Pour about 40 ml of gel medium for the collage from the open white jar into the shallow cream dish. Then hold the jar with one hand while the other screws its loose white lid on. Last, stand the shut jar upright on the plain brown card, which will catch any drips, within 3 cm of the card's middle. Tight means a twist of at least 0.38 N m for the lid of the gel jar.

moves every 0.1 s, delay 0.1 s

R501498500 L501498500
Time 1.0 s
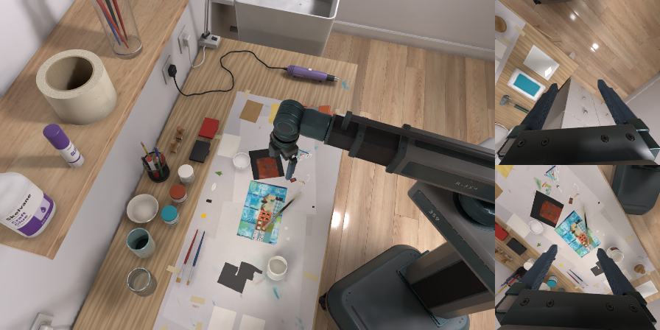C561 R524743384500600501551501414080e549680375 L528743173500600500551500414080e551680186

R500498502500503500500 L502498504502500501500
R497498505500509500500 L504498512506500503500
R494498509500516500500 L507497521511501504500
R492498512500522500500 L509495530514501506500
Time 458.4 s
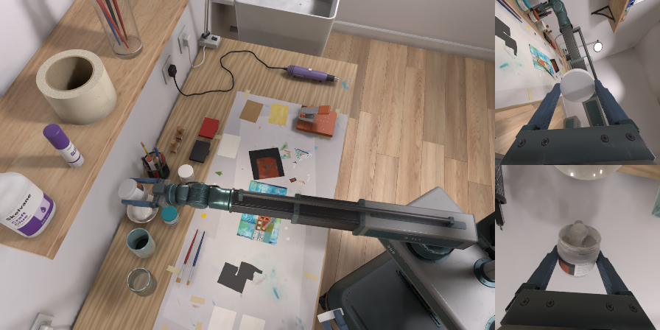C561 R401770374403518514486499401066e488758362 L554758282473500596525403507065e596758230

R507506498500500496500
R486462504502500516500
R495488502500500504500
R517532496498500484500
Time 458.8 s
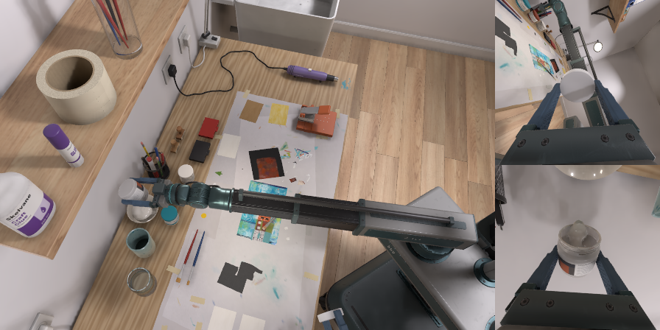C561 R402770374403518514486499401066e488758362 L554758282473500596525403507065e596758230

R507506498500500496500
R486462504502500516500
R495488501500500504500
R517532495498500484500
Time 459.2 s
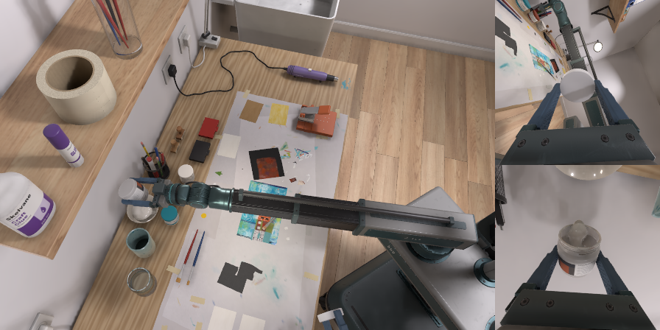C561 R402770374403518514486499401066e488758362 L554758282473500596525403507065e596758230

R507506498500500496500
R484460505503500517500
R488476504501500510500
R506516498498500491500
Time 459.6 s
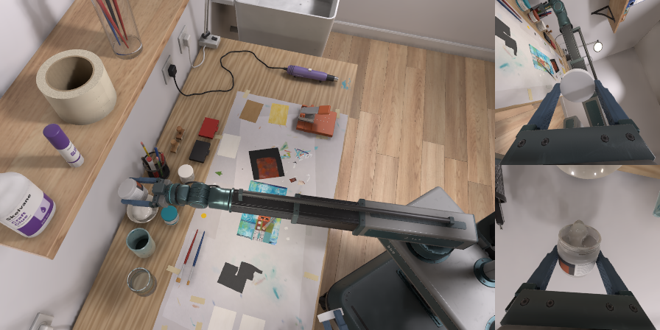C561 R400768374402515514486500401066e487758362 L554758282473500596525403507065e596758230

R512525496498500487500
R506511498
hold
R501498500
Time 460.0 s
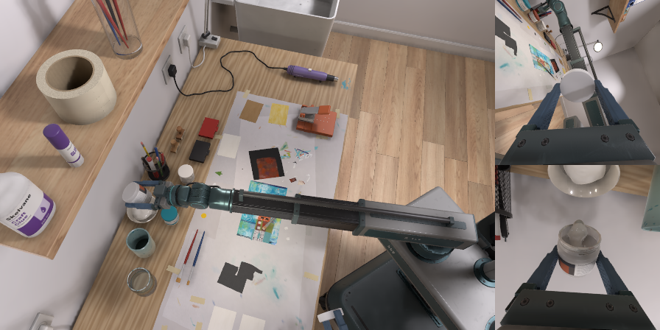C561 R403775373404526514486500401066e489758361 L554758282473500596525403507065e596758230

hold
hold
hold
hold
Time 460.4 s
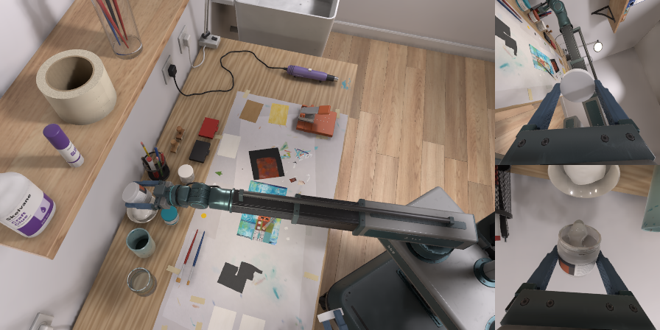C561 R403775373404526513486500401066e489758361 L554758282473500596525403507065e596758230

hold
hold
R493474502502500511500
R489459504503500518500
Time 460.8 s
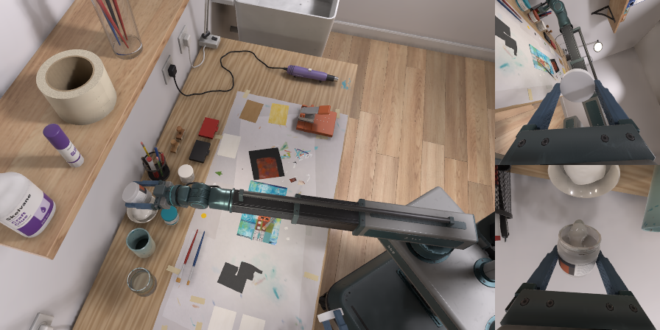C561 R402772374403521514486500401066e488758361 L554758282473500596525403507065e596758230

R504498499500500500500
R521539494497500481500
R508509497499500495500
R486463504502500516500
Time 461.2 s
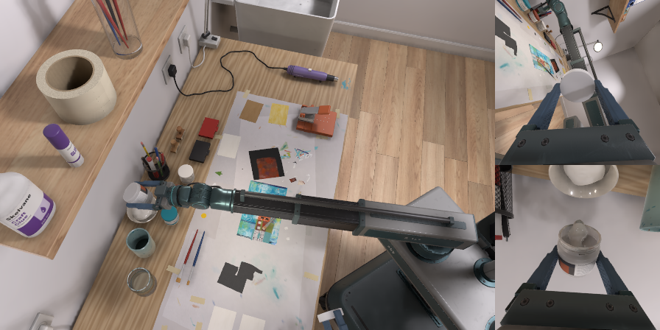C561 R404774373404525514486500401066e490758361 L555758282473500596525403507065e596758230

R496488502501500504500
R517532496498500484500
R507506498499500496500
R485462504502500516500
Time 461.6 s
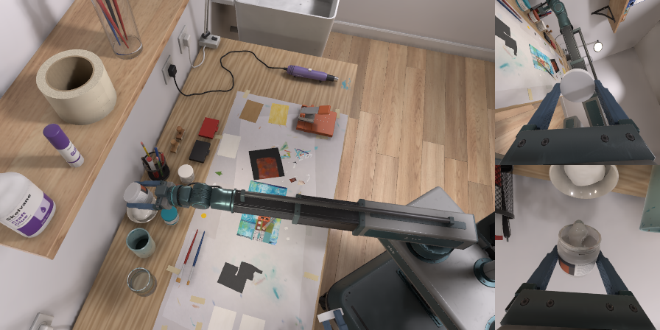C561 R404774373404525514486500401066e490758361 L555758282473500596525403507065e596758230

R495488502501500504500
R517532495498500484500
R508506498499500496500
R486462504502500516500
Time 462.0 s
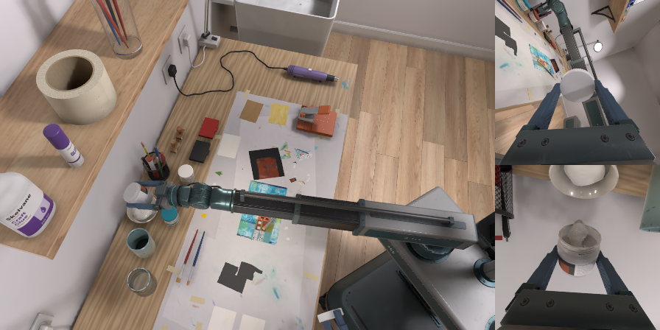C561 R405774373404525514486500401066e490758361 L555758282473500596525403507065e596758230

R495488502501500504500
R516532495498500484500
R507506498499500496500
R486462504502500516500
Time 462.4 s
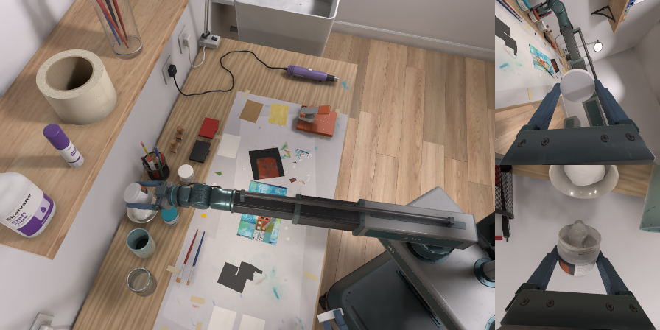C561 R404774373404525514486500401066e490758361 L555758282473500596525403507065e596758230

R496488502501500504500
R517532495498500484500
R507506498499500496500
R485462504502500516500
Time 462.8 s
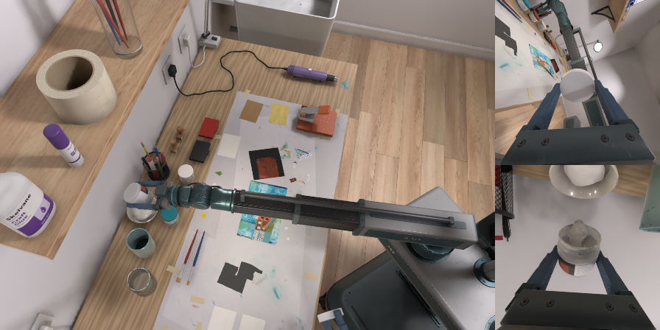C561 R405774373404525514486500401066e490758361 L555758282473500596525403507065e596758230

R495488502501500505500
R517532495498500484500
R508506498499500496500
R486462504502500516500
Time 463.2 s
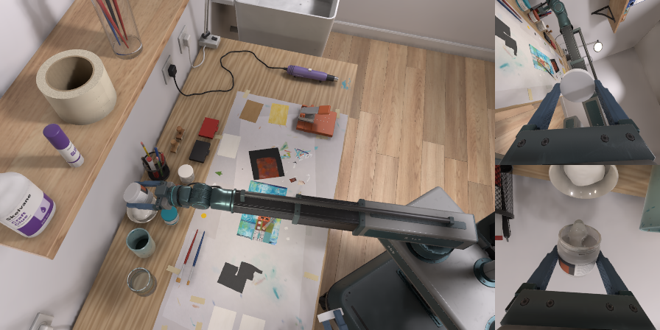C561 R405774373404525514486500401066e490758361 L555758282473500596525403507065e596758230

R495488502501500504500
R516532495498500484500
R507506498499500496500
R486462504502500516500
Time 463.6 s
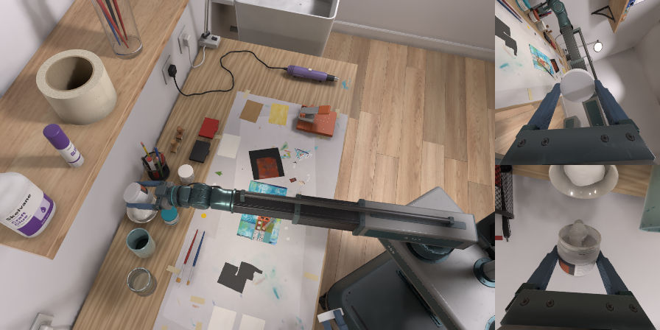C561 R405774373404525514486500401066e490758361 L555758282473500596525403507065e596758230

R495488502501500504500
R516532495498499484500
R507506498499500496500
R486462504502500516500
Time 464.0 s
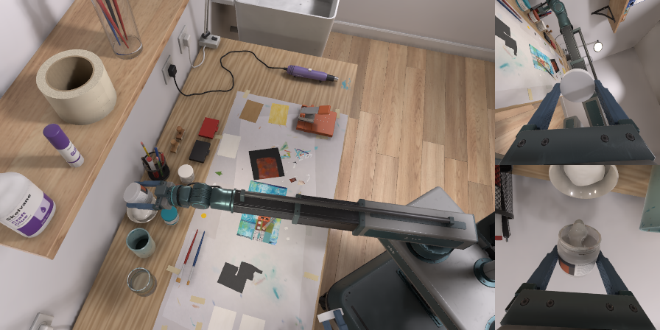C561 R404774373404525513486500401066e490758361 L555758282473500596525403507065e596758230

R495488501501500504500
R517532496498500484500
R507506498500500496500
R486462504502500516500
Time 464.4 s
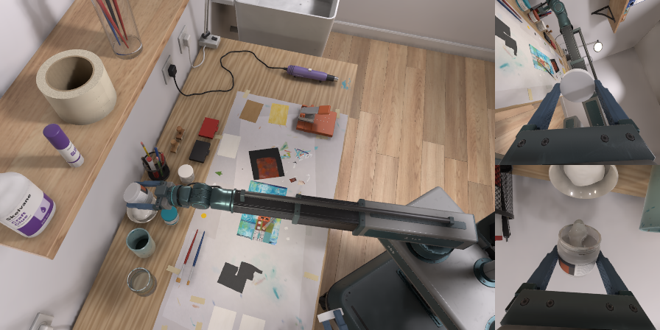C561 R405774373404525514486500401066e490758361 L555758282473500596525403507065e596758230

R495488502500500505500
R517532496498500484500
R507506498500500496500
R486462504502500516500
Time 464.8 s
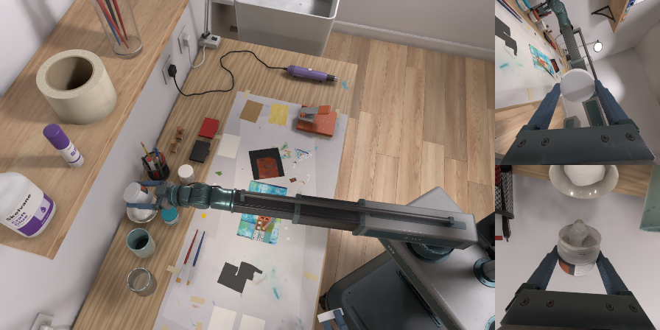C561 R405774373404525514486500401066e490758361 L555758282473500596525403507065e596758230

R495488501500500505500
R517532495498500484500
R507506498500500496500
R486462505502500516500
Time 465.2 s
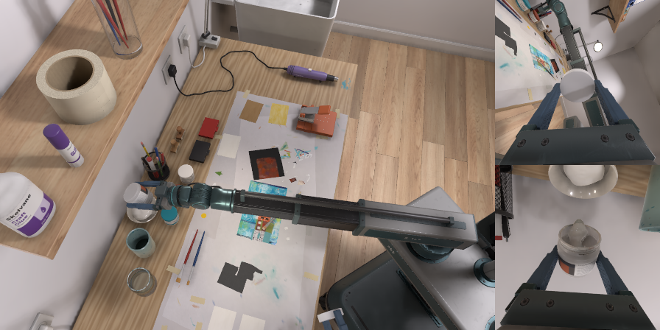C561 R405774373404525514486500401066e490758361 L555758282473500596525403507065e596758230

R495488502500500504500
R517532495498500484500
R507506498500500496500
R486462505502500516500
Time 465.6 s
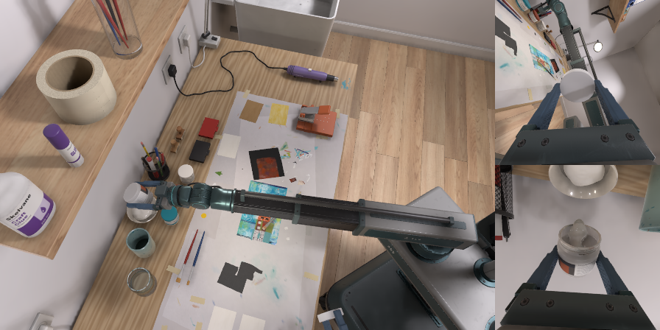C561 R405774373404525514486500401066e490758361 L555758282473500596525403507065e596758230

R495488502500500504500
R516532495498500484500
R507506498500500496500
R486462504502500516500
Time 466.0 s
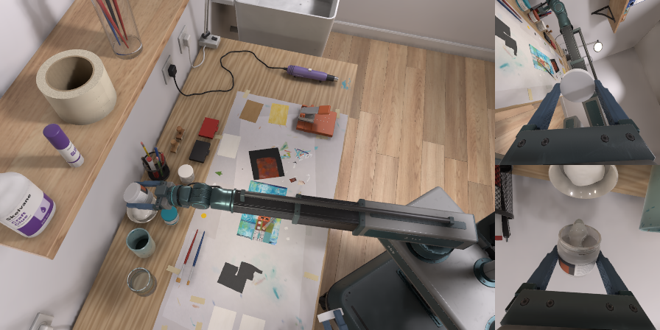C561 R404774373404525513486500401066e490758361 L555758282473500596525403507065e596758230

R495488502500500505500
R516532495498500484500
R507506498500500496500
R485460505503500517500
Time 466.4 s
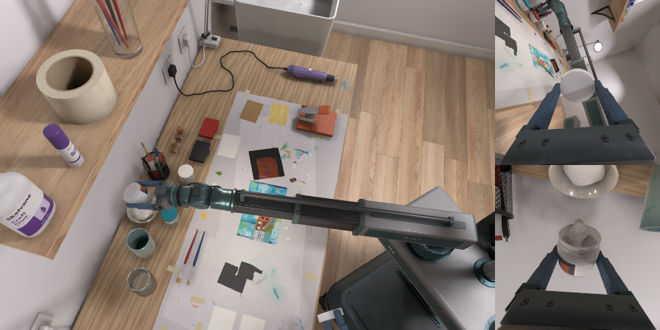C561 R404774373404525513486500401066e490758361 L555758282473500596525403507065e596758230

R488476504501500510500
R506517498498500491500
R512525496498500487500
R507511498
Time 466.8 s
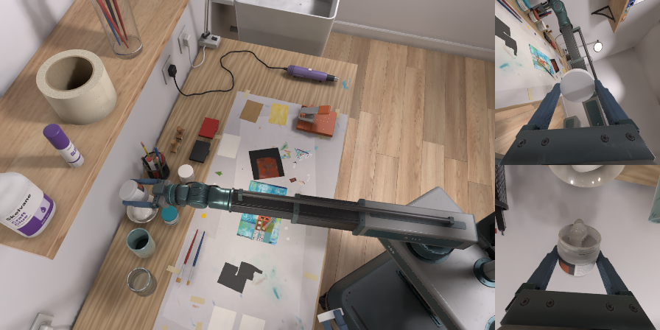C561 R403774373404525513486500401066e489758361 L554758282473500596525403507065e596758230

hold
hold
hold
hold
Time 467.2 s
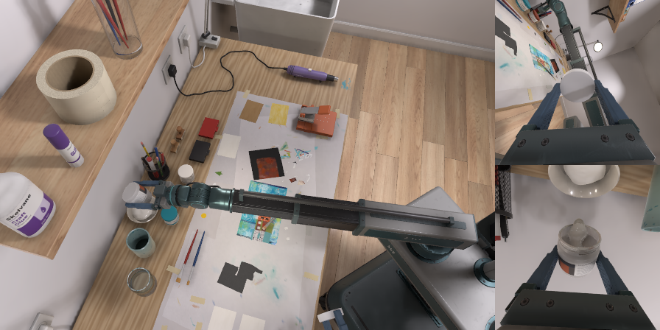C561 R403775373404526513486500401066e489758361 L554758282473500596525403507065e596758230

hold
R493474502502500511500
R488459504503500518500
R504498499500500500500
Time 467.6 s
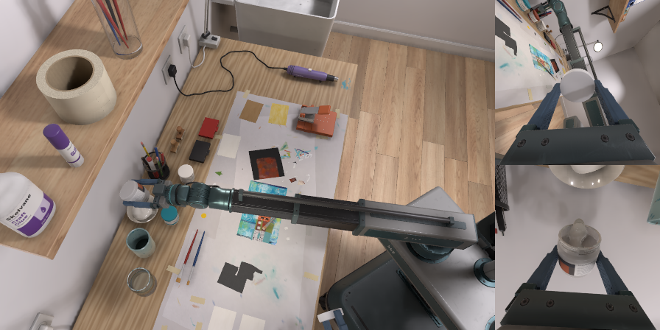C561 R401767374402514514486500401066e487758362 L554758282473500596525403507065e596758230

R521539494497500481500
R508509498499500495500
R486463505502500516500
R496488502501500504500
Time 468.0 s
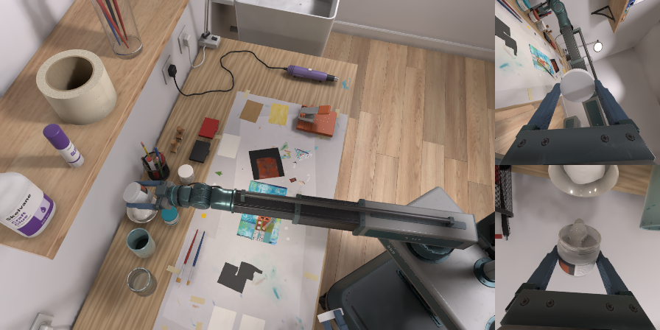C561 R402769374402517514486500401066e488758362 L554758282473500596525403507065e596758230

R517532495498500484500
R507506497499500496500
R486462504502500516500
R496488502501500504500
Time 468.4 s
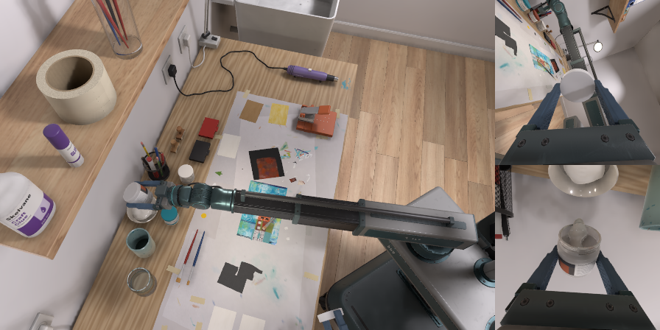C561 R402769374402517514486500401066e488758362 L554758282473500596525403507065e596758230

R517532496498500484500
R507506498499500496500
R485462504502500516500
R495488501501500504500
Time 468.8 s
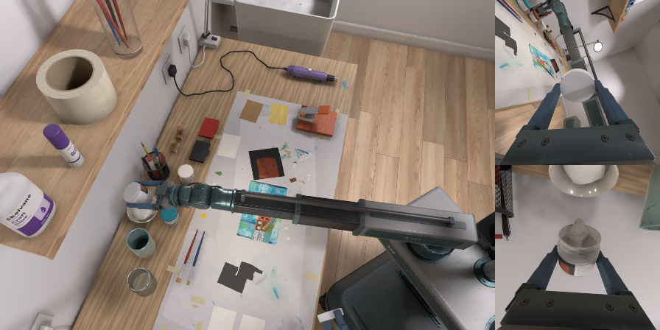C561 R402769374402517514486500401066e488758362 L555758282473500596525403507065e596758230

R517532495498500484500
R508506498499500496500
R486462505502500516500
R495488502501500504500
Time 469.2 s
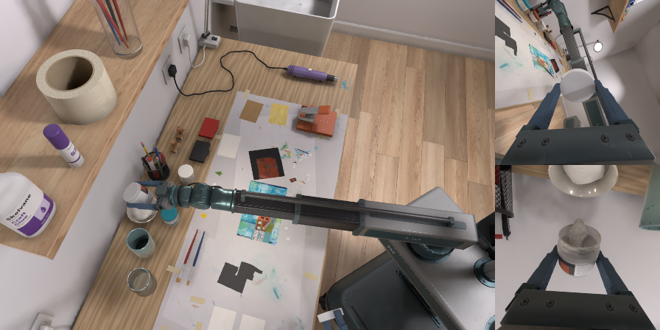C561 R402769374402517514486500401066e489758362 L555758282473500596525403507065e596758230

R516532495498500484500
R507506498499500496500
R486462504502500516500
R495488502501500504500
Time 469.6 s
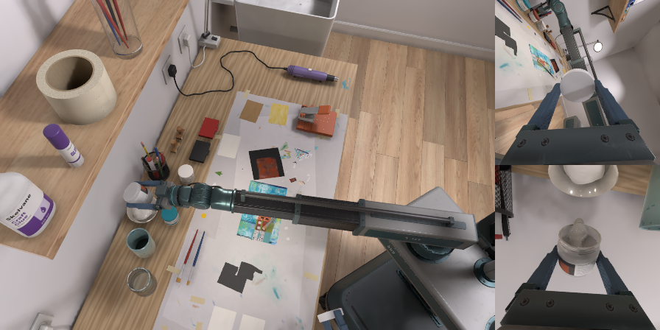C561 R402769374402517514486500401066e488758362 L555758282473500596525403507065e596758230

R516532495498500484500
R507506498499500496500
R486462504502500516500
R496488502501500504500
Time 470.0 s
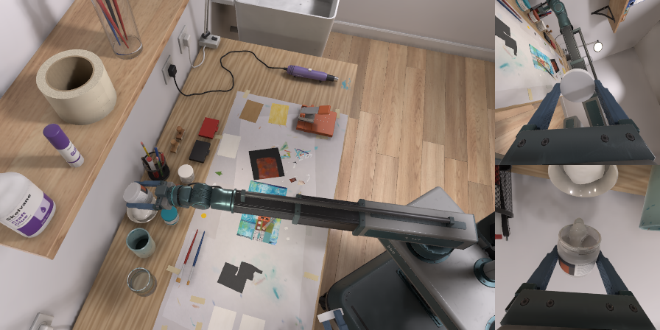C561 R402769374402517514486499401066e488758362 L555758282473500596525403507065e596758230

R517532495498500484500
R507506498499500496500
R485462504502500516500
R495488502501500505500
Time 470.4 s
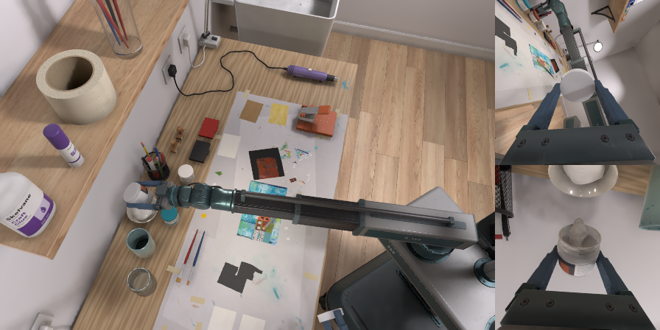C561 R402769374402517514486499401066e488758362 L555758282473500596525403507065e596758230

R517532495498500484500
R508506498500500496500
R486462504502500516500
R495488502500500505500
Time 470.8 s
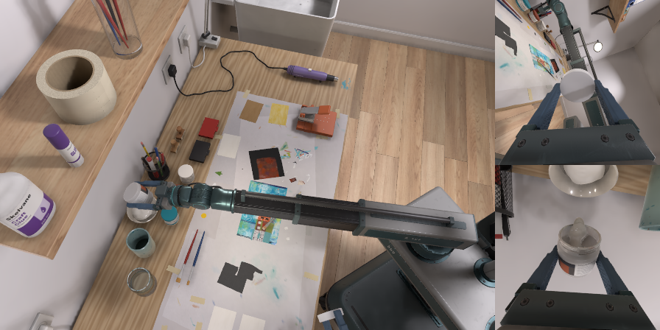C561 R402769374402517514486500401066e489758362 L555758282473500596525403507065e596758230

R516532496498500484500
R507506498500500496500
R486462504502500516500
R495488501500500504500
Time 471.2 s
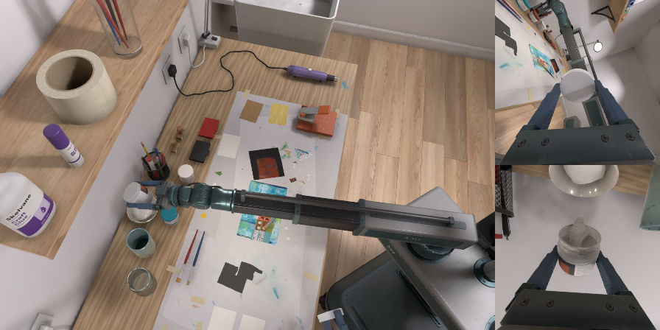C561 R402769374402517514486500401066e488758362 L555758282473500596525403507065e596758230

R516532496498500484500
R507506498500500496500
R486462504502500516500
R496488501500500504500
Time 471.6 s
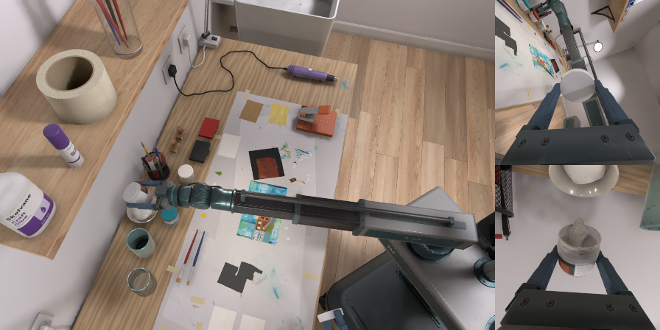C561 R402769374402517514486500401066e488758362 L555758282473500596525403507065e596758230

R517532496498500484500
R507506498500500496500
R485462504502500516500
R495488502500500504500
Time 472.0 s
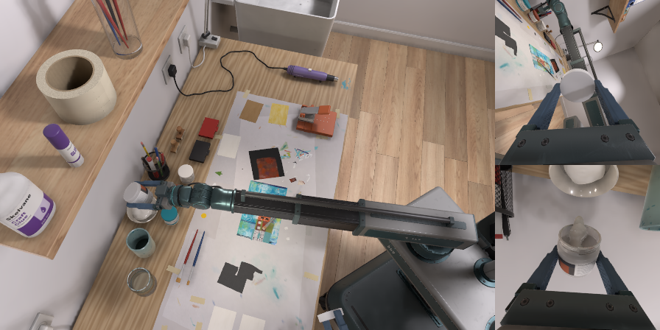C561 R402769374402517514486500401066e488758361 L555758282473500596525403507065e596758230

R517532496498500484500
R507506498500500496500
R486462504502500516500
R495488502500500505500
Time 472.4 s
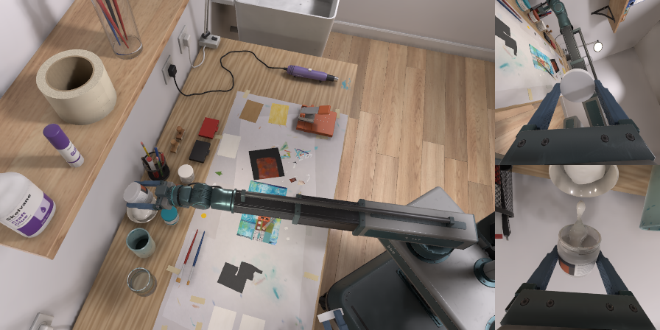C561 R402769374402517514486500401066e488758362 L554758282473500596525403507065e596758230

R517532495498500484500
R507506498500500496500
R486462504502500516500
R495488502500500504500
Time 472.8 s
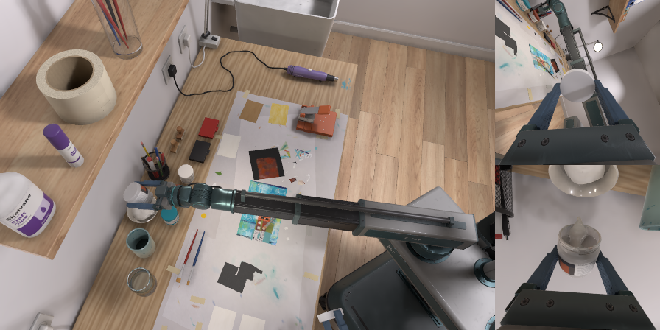C561 R402769374402517514486500401066e488758362 L555758282473500596525403507065e596758230

R516532495498500484500
R507506498500500496500
R485460505503500517500
R488476504501500510500
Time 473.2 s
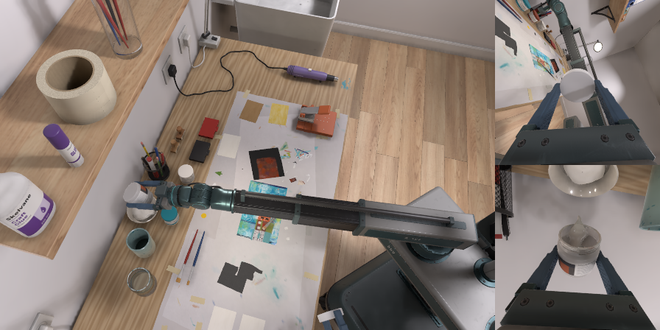C561 R402769374402516514486500401066e488758362 L555758282473500596525403507065e596758230

R506517498498500491500
R512525496498500487500
hold
hold
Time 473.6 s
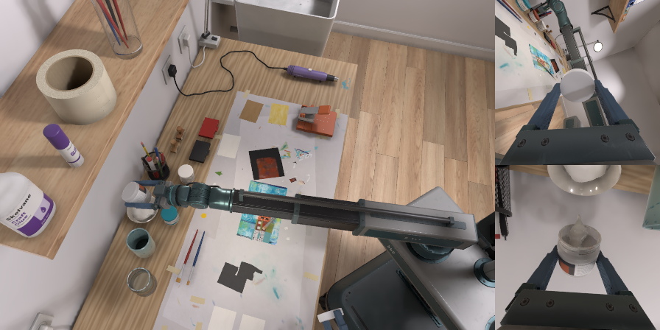C561 R403775373404526514486500401066e489758361 L554758282473500596525403507065e596758230

R501498500
hold
hold
hold
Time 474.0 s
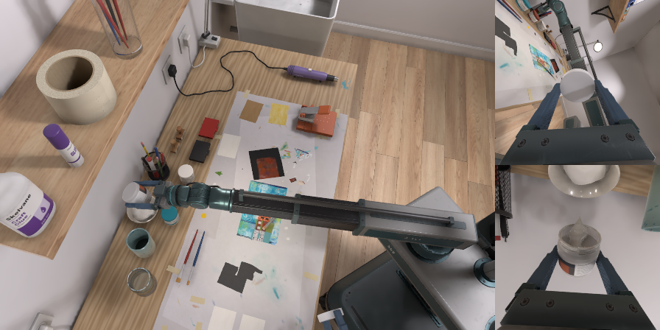C561 R403775373404526513486500401066e489758361 L554758282473500596525403507065e596758230

hold
hold
hold
hold
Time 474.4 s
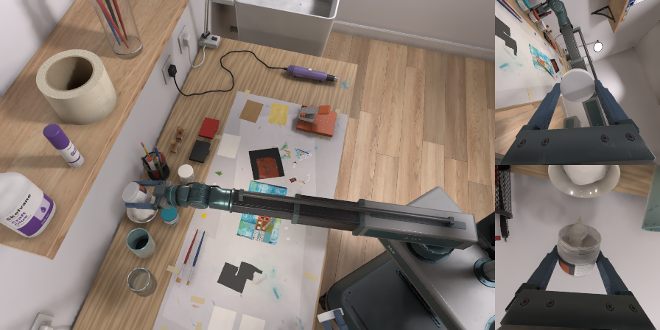C561 R403775373404526513486500401066e489758361 L554758282473500596525403507065e596758230

hold
R501494500e500496500 L501494500e499496500
R501486500e500489500 L501487500e499489500
R501479500e500482500 L501480499e499482500
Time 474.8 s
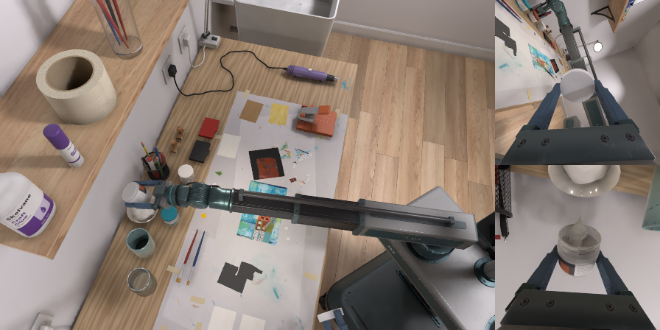C561 R403773373404526513486500401066e489756361 L554756282473500596525403507065e596756230

R502477499e500480500 L502478499e500480499
R501481499e500484500 L502482499e500484500
hold
R501496500 L501497500
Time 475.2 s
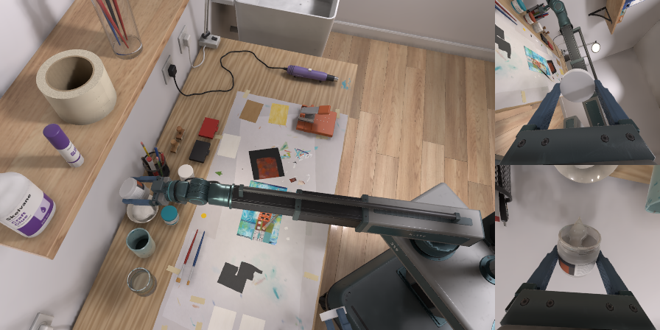C561 R403767373404526513486500401066e488750361 L555750282473500596525403507065e596750230

hold
hold
hold
R502503500500500497500
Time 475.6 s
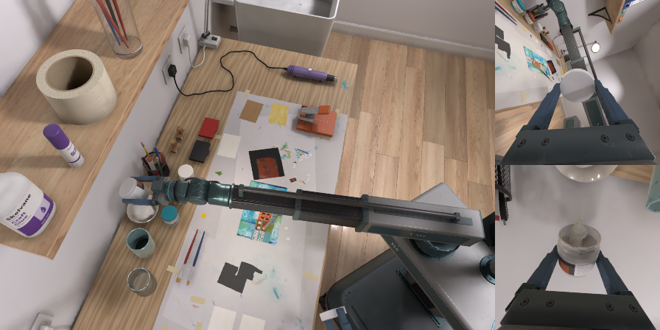C561 R403767373404526513486500401066e489750361 L554750282473500596525403507065e596750230

R502509499499500494500
R502516499499500491500
R502521499499500488500
R503524499498500487500
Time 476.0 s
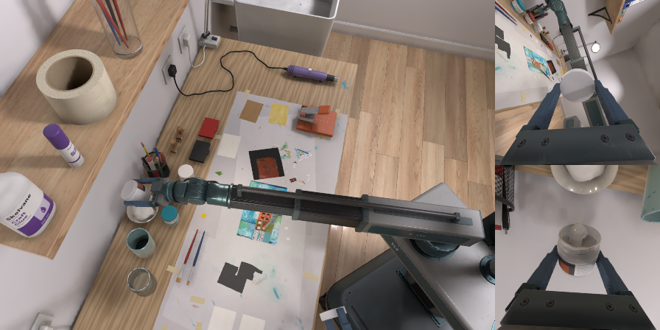C561 R404774373408537513486500401066e487750361 L554750282473500596525403507065e596750230

R504523499498499487500
R505521499498499488500
R506517499499500490500
R505511498499500493500
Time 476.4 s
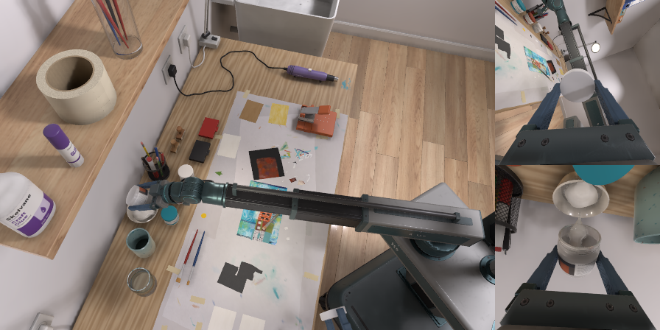C561 R405783373416552512487500401066e483750362 L554750282473500596525403507065e596750230

R503506498499500495500
R502502500
hold
hold
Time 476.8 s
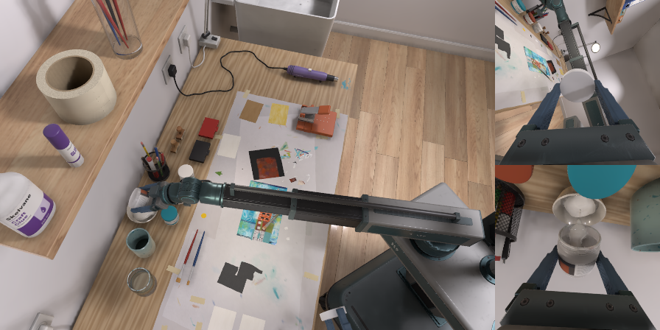C561 R406786373418556511486500401066e483750362 L554750282473500596525403507065e596750230

hold
hold
hold
R501497499
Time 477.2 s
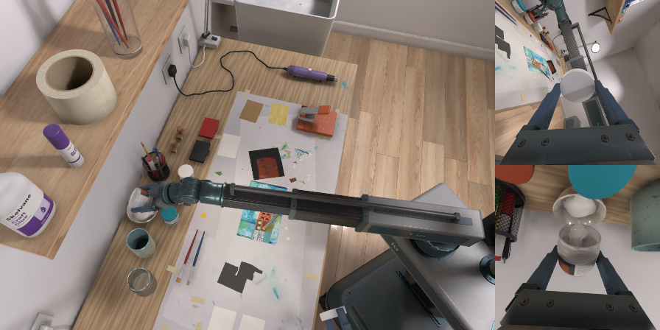C561 R406786373418556511486500401066e483750362 L554750282473500596525403507065e596750230

hold
hold
hold
hold
